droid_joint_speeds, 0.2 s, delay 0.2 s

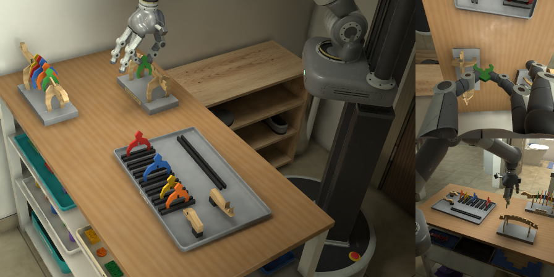R joints -10 38 0 82 -16 67 -50, 692 118 221, 5 4 -100, 77 64 6, 14, tips 0 -20 175, 30 95 176, 0 17 177, -30 96 176. Torso joints 790. Camera 418 1649 1127, 2 -79 -62, -99 -10 9

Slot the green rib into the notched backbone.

[0.31, 0.12, -0.14, -0.27, 0.07, 0.20, -0.58, 1.00, 0.000, 0.000, 0.000, 0.000, 0.000, 0.000, 0.000, 0.000, 0.000, 0.000, 0.000, 0.000, -0.007]
